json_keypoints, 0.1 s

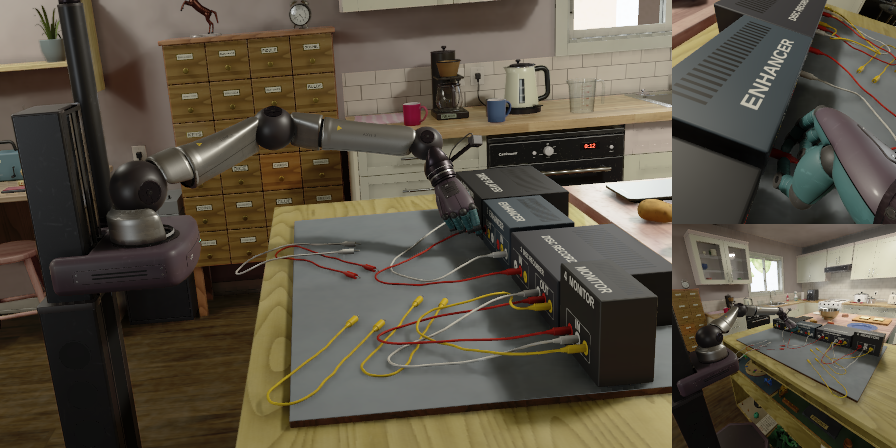R 774 62 42, 40 7 -92, -3 -100 -9, 0, tips 16 35 106, 18 55 109, 7 45 63, -10 43 56, -22 41 51. Base. Camera 419 -1499 547, 3 96 -28, 100 -5 -8
{"arm": {"points": [726.7, 54.3, 151.6, 774.6, 72.3, 42.6, 774.0, 52.4, 40.9], "thumb": [16.3, 35.4, 106.4], "index": [18.5, 55.2, 109.1], "middle": [6.8, 45.0, 62.7], "ring": [-10.1, 42.8, 55.6], "little": [-21.9, 41.5, 50.9]}, "base": [0.0, 0.0, 0.000]}

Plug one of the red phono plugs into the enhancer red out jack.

{"arm": {"points": [726.3, 54.7, 151.6, 774.0, 72.9, 42.6, 773.4, 52.7, 40.8], "thumb": [18.0, 40.2, 104.5], "index": [19.5, 49.1, 106.0], "middle": [6.8, 45.3, 61.5], "ring": [-10.1, 43.8, 54.6], "little": [-21.9, 42.5, 49.9]}, "base": [-0.2, 0.0, 0.000]}
